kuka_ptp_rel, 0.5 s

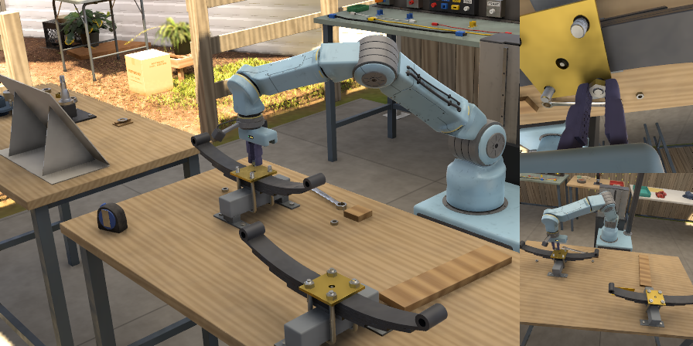R joints 6 47 -57 81 15 86 88, 521 -344 127, 0 0 -100, 2 -100 0, 16. Torso joints 475. Camera 1645 1115 824, -57 -73 -37, -77 64 -7

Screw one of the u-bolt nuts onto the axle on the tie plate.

PTP_REL {A1 -5.65, A2 8.46, A3 -16.83, A4 1.48, A5 8.10, A6 11.18, A7 42.67}
GRIP(0.0)
SET_torso({t1 -0.9})
